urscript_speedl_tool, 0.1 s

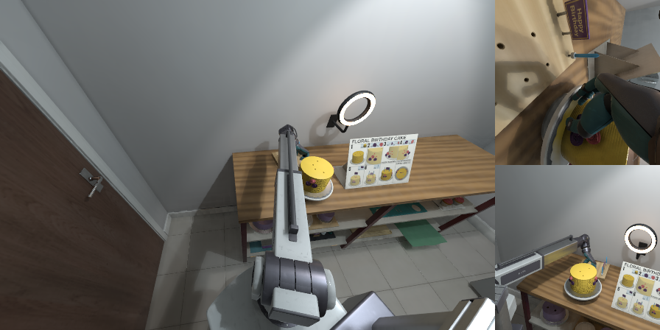R 330 728 722, 0 72 -70, 96 20 21, 36, tips 15 22 122, 24 75 123, 7 73 123, -9 31 78, -18 32 70. Base. Camera 1655, 0 71 71, 100 0 0

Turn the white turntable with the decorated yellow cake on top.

speedl(in_tool([0.000, 0.000, 0.000, 0.00, 0.00, 0.00]), a=5)
rq_move(150)
set_thumb([0.000, 0.000, 0.000])
set_index([-0.003, -0.012, -0.002])
set_middle([0.000, 0.000, 0.000])
set_ring([0.000, 0.000, 0.000])
set_little([0.000, 0.000, 0.000])
set_base([0.000, 0.000, 0.00])
